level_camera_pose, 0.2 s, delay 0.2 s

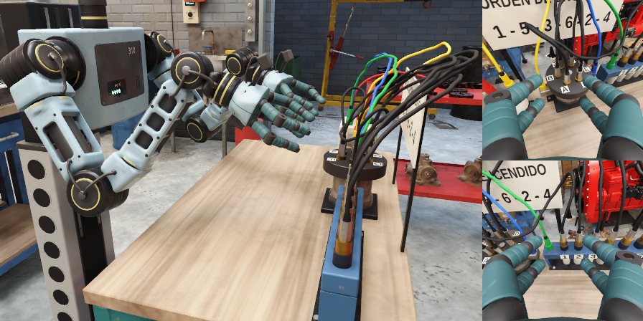R 105 188 673, 87 45 -19, -26 9 -96, 50, tips 19 -33 131, 19 33 131, -19 33 131, -19 -33 131. L 166 202 922, 74 45 -50, -57 2 -82, 50, tips 18 33 131, 19 -33 131, -19 -33 131, -19 33 131. Base. Camera 417, 0 34 94, 100 0 0
R526547418587545481474509404050t500500500i500500500m500500500r500500500 L542551480574545450443502418050t500500500i500500500m500500500r500500500 B500500500

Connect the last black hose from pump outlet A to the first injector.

R506538420581557485480504402052t500499500i500502500m500502500r500499500 L528544495575553460453500412052i500499500
